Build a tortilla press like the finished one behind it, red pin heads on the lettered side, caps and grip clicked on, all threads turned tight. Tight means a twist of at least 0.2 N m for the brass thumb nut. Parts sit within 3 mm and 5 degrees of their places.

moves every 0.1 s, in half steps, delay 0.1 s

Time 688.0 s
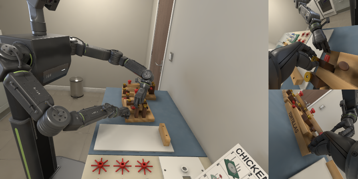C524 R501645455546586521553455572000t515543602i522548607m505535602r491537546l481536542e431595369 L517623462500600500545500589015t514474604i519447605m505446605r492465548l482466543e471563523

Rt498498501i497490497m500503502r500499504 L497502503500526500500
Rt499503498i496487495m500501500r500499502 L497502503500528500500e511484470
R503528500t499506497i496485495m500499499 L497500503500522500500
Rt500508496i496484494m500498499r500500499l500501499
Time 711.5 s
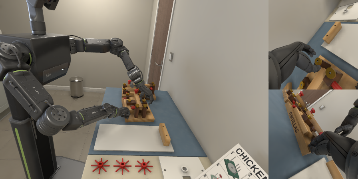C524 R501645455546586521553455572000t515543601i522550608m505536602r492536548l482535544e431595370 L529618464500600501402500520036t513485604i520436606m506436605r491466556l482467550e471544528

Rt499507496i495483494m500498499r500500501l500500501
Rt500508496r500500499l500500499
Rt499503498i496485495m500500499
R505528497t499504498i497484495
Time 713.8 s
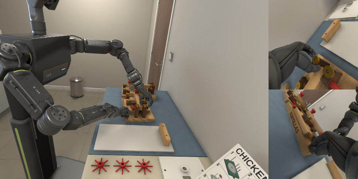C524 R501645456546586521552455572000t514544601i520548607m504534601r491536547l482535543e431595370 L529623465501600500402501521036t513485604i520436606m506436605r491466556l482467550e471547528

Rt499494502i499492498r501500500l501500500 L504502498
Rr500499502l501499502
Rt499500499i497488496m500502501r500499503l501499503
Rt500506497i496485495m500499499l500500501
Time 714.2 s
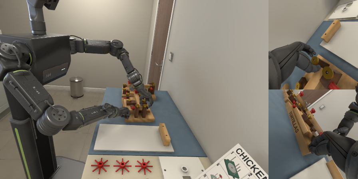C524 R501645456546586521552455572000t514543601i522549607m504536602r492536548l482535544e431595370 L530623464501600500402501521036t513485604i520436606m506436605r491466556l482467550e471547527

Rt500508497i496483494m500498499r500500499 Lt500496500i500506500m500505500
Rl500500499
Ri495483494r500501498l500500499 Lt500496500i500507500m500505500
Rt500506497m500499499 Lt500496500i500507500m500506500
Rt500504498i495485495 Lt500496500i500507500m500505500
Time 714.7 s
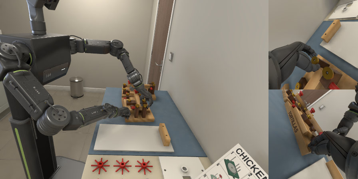C524 R502645455546586521553455572000t514546601i523549607m504535602r492536548l482535544e431595370 L530624464501600500402501521028t513482604i520442606m506441605r491466556l482467550e471547527

Rt500505497i496484494 Lt500496500i500507500m500506500
R505528497t500502499i496485495m500501501r500500499l500501499 Lt499496500i500502499
Rt499494502i497489497m501505503r500501498 Lt501481495i498512496m499509496r500500499l500500499
Rt499493503i498490497r500500501l501500500 Lt504463482i496521490m499517490r500500497l500500498
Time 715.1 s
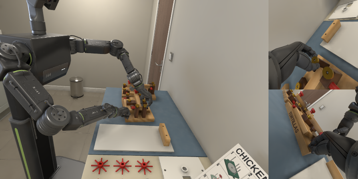C524 R501645456546586521552455572000t514546600i521549607m504535601r492536547l481535543e431595370 L530623464501600500402501521021t513480605i520447606m506446606r491466556l482467550e471547527

Rr500499502l501499502 Lt508453468i495528485m498524485
Rt499497501i497488497m500503502r500498504l501499503 Lt508456472i497527486m498522487l501500498
Rt499503498i496486495m500501500r500499502 Lt507462480i499523490m498518491r500500498l501499498
R503530497t500507496i496484494m500498499l501500500 Lt506466483i497521491m499516492r500500498
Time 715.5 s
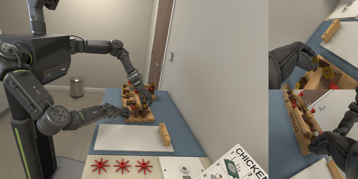C524 R501645456546586520553455572000t515544601i522549607m505536602r492535549l482534544e431595370 L530624464501600500402501521016t512476604i520448606m505447604r491466553l482467548e471547527

Rt500508496i496483494r500501498l500500499 Lr500500498l500500498
Rl500500498 Lm501515492r500500498l500500498
hold
Rl500501499 Lt505465482r500500498l500500498
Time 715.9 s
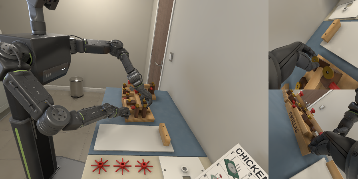C524 R501645456546586521553455572000t515545600i522549607m505535601r492536548l482534543e431595370 L530624464501600500402501521017t513477604i519447606m506448605r492466550l482466545e471547527

Rt499506497r500500499 Lt505463480i498523490m498516492r500499498l500499498
Lt506459476i497525488m498518490
Lt506461477i498524488r500499499
Rt498498501i497488496m500503502r499501498l500501499 Lt505466483i498522491m500515493r500499499l500499499
Rt498493503i498490497m500506503r499501500l500499500 Lt506462479i496524489m500517492
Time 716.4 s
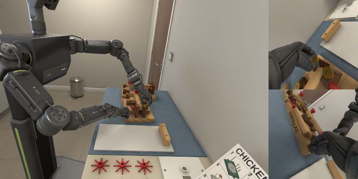C524 R501645456546586521553455572000t515545600i522549607m505534601r492536547l482535543e431595370 L530624464501600500402501521016t512476604i520447606m504448604r492465548l482465543e471547527

Rr500500502l500499501 L503500500499504502500t505464480i495522490m500515492
R504530498i497490497r500499503l501499502 L504500501500514500500t506460477m502518490r500499499
Rt499500500i496486496m500501501r500499503l501499503 L505500504500524500500t507457472i494522488m504520488
Rt499506497i495483494m500498499r500499501l501500501 L503502505500530500500t507456470i496526486m502522487
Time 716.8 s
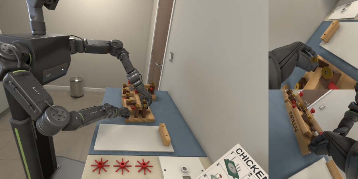C524 R501645455546586521553455572000t515544601i522551608m505537603r491536548l482535544e431595370 L529624464500600500403500523014t513476604i519449605m501448605r492464547l482465542e471547528

Rt500508496i495482494m500497498r500500499 L505502504500532500500
Rl500501498 L504502501500534500500e498486506
Rr500501498 L504500501500534500500
Rm500499500 L504500501500534503500
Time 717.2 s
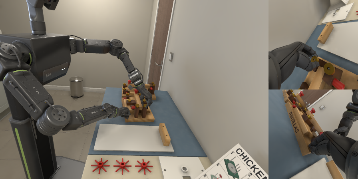C524 R501645456546586521552455572000t515545601i521549607m505535601r491535549l482535544e431595370 L529624464501600500408501540014t514475604i522450605m505447605r492464547l482465542e470547529

Rt500506497 L504502501500534503500
R504530495i496484494 L504502501502534501500
Rt499505498i497485495m500501501 L504502501500534500500e497502503
Rt499500500i498487496m500503502r500501498l500501499 L504500501500534500500
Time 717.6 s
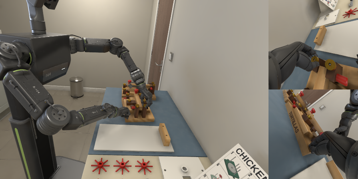C524 R501645456546586521552455572000t515544601i521549607m505534601r492536547l482535543e431595370 L529624464500600500417500556014t514475604i522450605m505447605r492464547l482465542e470544529

Rt498494502i498490497m500505503r500500499l500500499 L504500501500534500500
Rr500499501l500499501 L504500501500534500500
Rt498496502i497489497r500498503l501498503 L504502501500534500500
Rt499503499i496485495m500501500r500499503 L504502501499534502500
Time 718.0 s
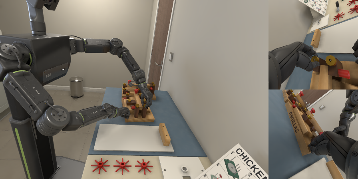C524 R501645455546586521552455572000t515543601i522550608m504536602r492536547l481535543e431595370 L529624464500600500430500571014t515475604i522449605m505447605r492464547l482465542e470546530

Rt500508496i496482493m500498498r500500501l500500501 L504502501499534502500
Ri496482494r500501499l500501499 L503502500499534502500
Rm500498499r500501498 L503502500500534500500
Rl500501499 L503500500500534500500t501456470i493527485
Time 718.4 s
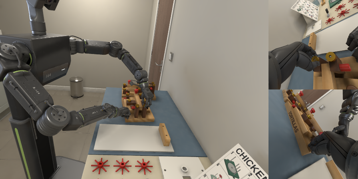C524 R502645455546586521553455572000t515546600i523549607m505535601r492535549l482534545e431595370 L530624464500600500444500583014t517476604i522449605m504448604r492464547l482465542e469550531

Rl500501499 L501500498500534500500
R501530498t499504498i494484495m500499500l500500499 L501500498500534500500m499520488
L501500498500534500500
Rt499503498i495485495m500500501 L503500500500536500500
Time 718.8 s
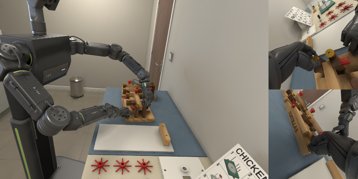C524 R502645455546586521553455572000t515545601i523549607m505535601r492536548l481535543e431595370 L530624464500600500461500592014t518476604i522449605m504449604r492464547l482465542e469555530

Rt499499500i497489496m500503502r500501498l500501499 L503500500500536500500
Rt498493502i498492497m500506503r499500500l501500500 L503502500500534500500t499456471
Rt498494502r500499502l501499502 L501500498500532500500
Rt499497501i497491497m501505502r500499503l501499503 L501500498500524500500
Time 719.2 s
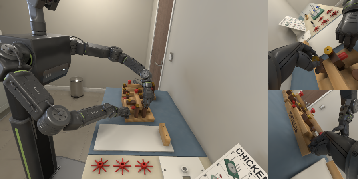C524 R501645456546586521553455572000t514543601i522548607m504534601r492536547l481535542e431595370 L530624464500600500480500598014t518475604i522449605m505449604r492464547l482465542e470559528

Rt499503499i496487496m500501501 L501500498500518500500
Rt500509496i496485494m500499499 L501500498500514500500
Rr500500499l500500499 L500502500502514501500t498456471
Ri496484494m500499500r500501498 L501502498502512501500
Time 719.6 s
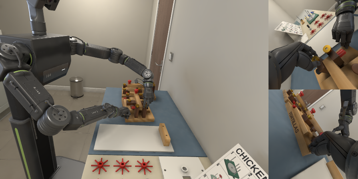C524 R501645456546586521552455572000t514544601i521548607m504535601r492535550l482534545e431595370 L530624464500600499491501600014t518475604i522449605m505449604r492464547l482465542e471560525

Rt500506497l500500498 L501500498502512501500
Rr500501498l500501499 L500500500500512500500t497456471m499519489
Rl500501499 L502502501500498500500
hold
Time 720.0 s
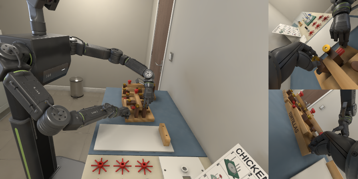C524 R501645456546586521552455572000t515545600i522549607m505534601r492536548l482535543e431595370 L530624464500600500498500600014t518475604i522449605m505449604r492464547l482465542e471561523

hold
hold
Lt497456471
Rt499501500i496486495m500502501r500501499l500500499 L503500500500504500500
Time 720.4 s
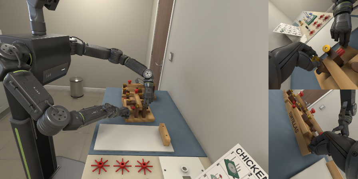C524 R501645456546586521552455572000t515545600i522549607m504534601r492536547l482535543e431595370 L530624464500600500494500600014t517475604i522449605m505449604r492464547l482465542e471561524

Rt499493503i497490497m501505503 L503500500500510500500
Rr500499501l501500501 L503498500500518500500
Rt498494501i498490497m500505502r500498503l501499502 L503498500500522500500
Rt498498500i498488496m500503501l501499503 L503498500500522500500
